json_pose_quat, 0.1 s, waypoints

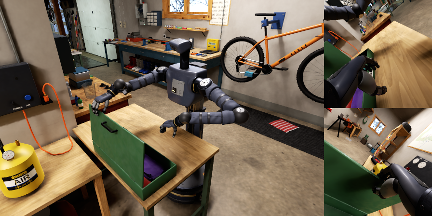R 728 -79 348, 39 0 -92, 92 1 39, 16, tips 15 31 125, 21 63 126, 4 62 126, -12 63 122, -27 65 109. L 371 163 153, 2 -17 -99, -15 97 -17, 62, tips 15 -8 125, 21 -85 126, 4 -85 125, -13 -86 122, -28 -88 110. Base. Camera 1134 964 926, -59 -67 -46, -74 67 -2
{"right": {"position": [0.728, -0.079, 0.348], "rotation": [0.141, 0.688, 0.698, 0.141], "gripper": 0.016, "thumb": [0.015, 0.031, 0.125], "index": [0.021, 0.063, 0.126], "middle": [0.004, 0.062, 0.126], "ring": [-0.012, 0.063, 0.122], "little": [-0.027, 0.065, 0.109]}, "left": {"position": [0.371, 0.163, 0.153], "rotation": [0.006, -0.074, 0.994, -0.084], "gripper": 0.062, "thumb": [0.015, -0.008, 0.125], "index": [0.021, -0.085, 0.126], "middle": [0.004, -0.085, 0.125], "ring": [-0.013, -0.086, 0.122], "little": [-0.028, -0.088, 0.110]}, "base": [0.000, 0.000, 0.000]}

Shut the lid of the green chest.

{"right": {"position": [0.719, -0.079, 0.347], "rotation": [0.138, 0.689, 0.698, 0.138], "gripper": 0.017, "middle": [0.004, 0.063, 0.126], "ring": [-0.012, 0.063, 0.121], "little": [-0.028, 0.064, 0.109]}, "left": {"rotation": [0.007, -0.073, 0.994, -0.085], "middle": [0.004, -0.085, 0.126]}}
